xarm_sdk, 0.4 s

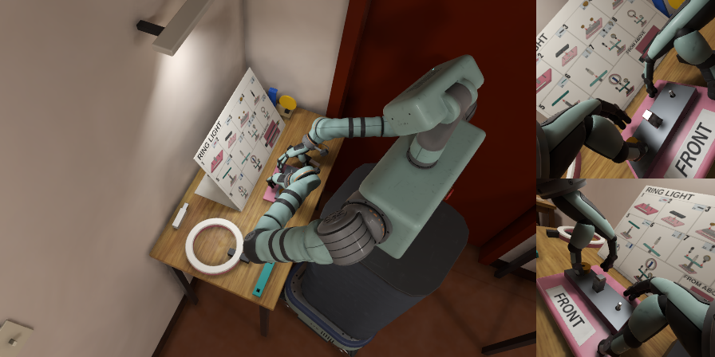R 380 -65 26, -22 36 -91, 80 60 4, 75, tips 14 -4 104, 20 83 105, 6 84 105. L 359 34 47, 0 0 -100, -99 -12 0, 39, tips 21 -15 105, 20 -67 105, 6 -67 105. Base. Camera -49 609 1364, 31 -38 -87, -77 -64 1
right.set_servo_cartesian([379.6, -65.1, 26.5, 177.2, -24.9, 128.1])
right.set_gripper_position(794)
right.move_thumb(13.9, -4.0, 103.8)
right.move_index(19.8, 83.4, 105.4)
right.move_middle(5.6, 84.5, 104.6)
left.set_servo_cartesian([358.8, 34.0, 46.5, -179.8, -0.1, -82.9])
left.set_gripper_position(413)
left.move_thumb(21.3, -15.1, 104.6)
left.move_index(20.3, -66.8, 105.2)
left.move_middle(5.6, -67.0, 105.2)
base.move(0.0, 0.0, 0.0)

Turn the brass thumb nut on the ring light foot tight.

right.set_servo_cartesian([378.4, -65.0, 15.4, 180.0, -24.8, 126.8])
right.set_gripper_position(831)
right.move_thumb(11.8, -5.1, 104.9)
right.move_index(19.8, 83.3, 105.4)
right.move_middle(-2.5, 90.7, 106.6)
left.set_servo_cartesian([379.6, 58.4, 44.2, -179.8, 0.1, -82.9])
left.set_gripper_position(483)
left.move_thumb(11.2, -9.6, 104.8)
left.move_index(20.2, -66.7, 105.2)
left.move_middle(5.6, -66.9, 105.2)
base.move(-0.2, 0.1, 0.0)
